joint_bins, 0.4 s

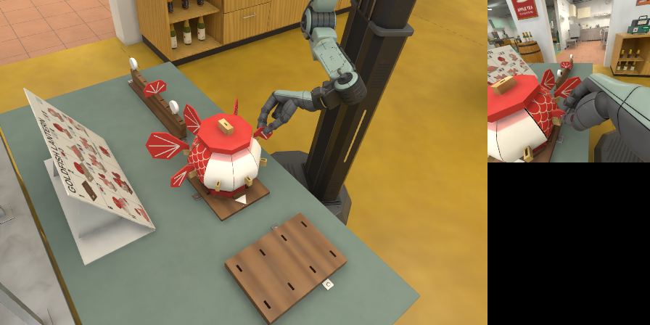R joints -89 -7 101 -53 -109 154, 289 296 920, 59 29 -76, 46 -89 3, 0, tips 19 47 149, 31 65 150, 8 65 150, -14 51 68. Torso joints 787. Base. Camera 488 1043 1584, -13 -67 -73, -99 12 6

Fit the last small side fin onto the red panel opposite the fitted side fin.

128 128 126 128 129 129 0 128 128 128 128 128 128 128 128 128 128 128 128 128 128 128 128
